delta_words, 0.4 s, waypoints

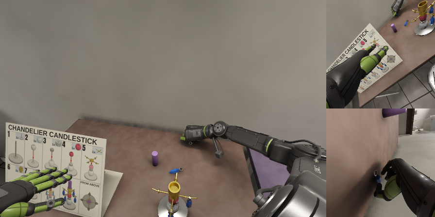R 140 613 595, -4 76 65, -100 0 -7, 16, tips 17 25 106, 17 69 108, 7 43 74, -10 40 66, -21 39 60. L -302 417 150, 0 100 1, -32 1 -95, 47, tips 69 -88 87, 34 -144 96, 6 -155 100, -23 -148 93, -49 -123 83. Base. Camera 624, 0 58 82, 100 0 0

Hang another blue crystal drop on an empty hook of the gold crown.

R left 1 down 11 away 1 tipaway 0 close 1t500500500i500499500m500500499r500500499l500500500 L right 0 tipaway 0 open 1t500500500i500498497m500498497r500500500l500500498 B500500500
